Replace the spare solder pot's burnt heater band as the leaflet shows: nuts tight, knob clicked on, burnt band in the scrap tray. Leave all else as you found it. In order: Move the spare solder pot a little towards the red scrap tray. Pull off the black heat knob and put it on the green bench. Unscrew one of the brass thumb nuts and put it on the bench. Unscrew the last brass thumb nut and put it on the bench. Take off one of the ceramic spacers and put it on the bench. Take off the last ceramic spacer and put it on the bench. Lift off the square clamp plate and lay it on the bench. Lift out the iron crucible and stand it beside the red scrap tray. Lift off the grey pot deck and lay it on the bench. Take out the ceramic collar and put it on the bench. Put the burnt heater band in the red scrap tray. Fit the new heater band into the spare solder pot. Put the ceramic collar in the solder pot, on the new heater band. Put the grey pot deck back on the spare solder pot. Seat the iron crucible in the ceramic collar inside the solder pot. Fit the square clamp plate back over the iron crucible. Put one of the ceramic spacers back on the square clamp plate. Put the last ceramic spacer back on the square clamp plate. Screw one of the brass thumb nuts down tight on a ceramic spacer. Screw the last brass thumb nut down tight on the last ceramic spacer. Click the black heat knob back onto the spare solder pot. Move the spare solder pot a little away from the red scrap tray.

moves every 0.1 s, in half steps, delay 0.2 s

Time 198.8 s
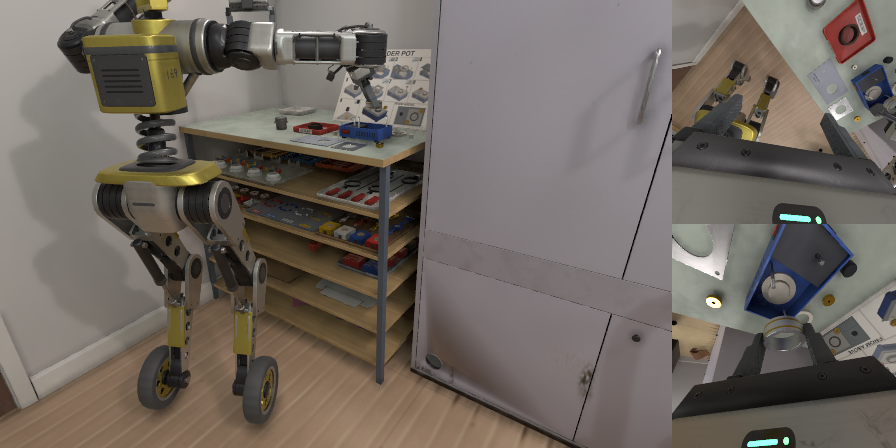C524 R529549592544590507485500599053e519505517 L436500591500600500600500502110e366461594

R499550502
R498554499
R500552500
R500546500
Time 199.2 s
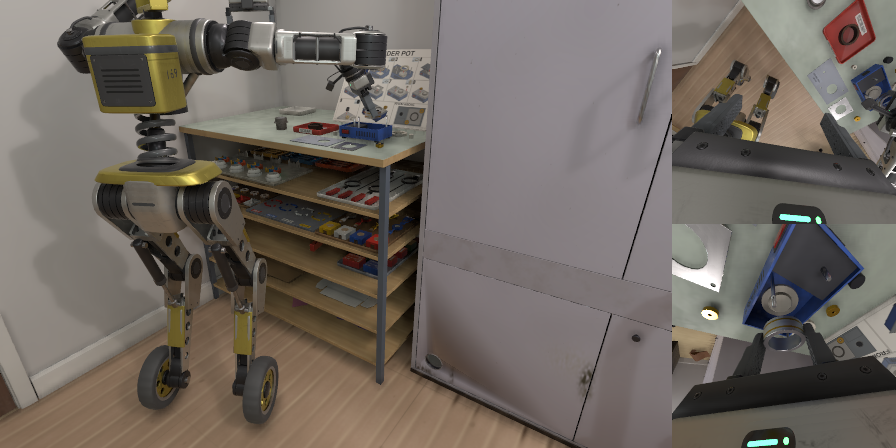C524 R529556592544590507485500599053e519506518 L436500591500600500600500502110e366461594

R500538500
R500526500
R500516500
R499510502
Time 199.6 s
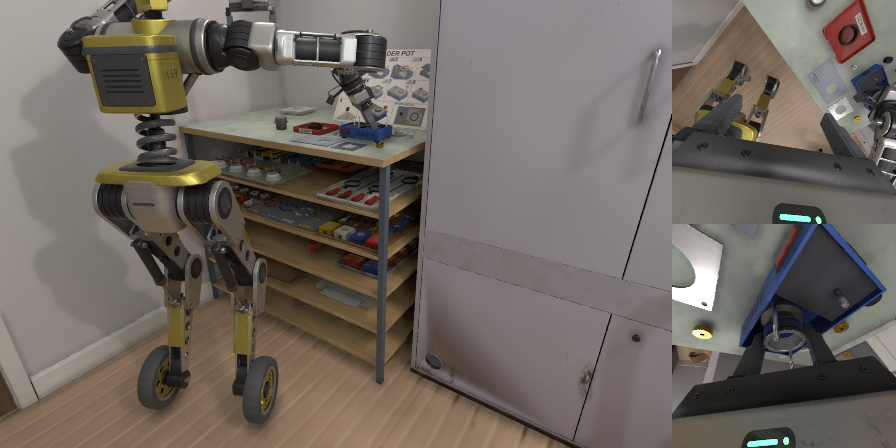C524 R529567592544590507485500599053e519508518 L436500591500600500600500502110e366461594

R500508500
R500504500
hold
hold
